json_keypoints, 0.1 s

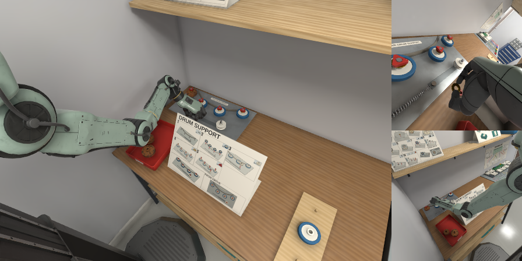R 667 142 71, 0 0 -100, 33 -94 0, 11, tips 22 35 129, 23 76 131, 8 53 79, -13 50 70. Base. Camera 123 -403 855, 45 47 -76, 62 -77 -10
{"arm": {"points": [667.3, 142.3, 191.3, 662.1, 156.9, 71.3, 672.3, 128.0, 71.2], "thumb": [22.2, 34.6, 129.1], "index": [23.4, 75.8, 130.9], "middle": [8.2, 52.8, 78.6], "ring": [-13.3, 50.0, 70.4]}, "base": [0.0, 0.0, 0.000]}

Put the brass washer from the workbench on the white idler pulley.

{"arm": {"points": [688.9, 102.1, 208.1, 686.4, 112.0, 88.1, 691.2, 92.6, 88.1], "thumb": [22.1, 37.2, 127.3], "index": [23.7, 71.6, 129.2], "middle": [8.2, 53.0, 78.5], "ring": [-13.3, 50.8, 68.8]}}
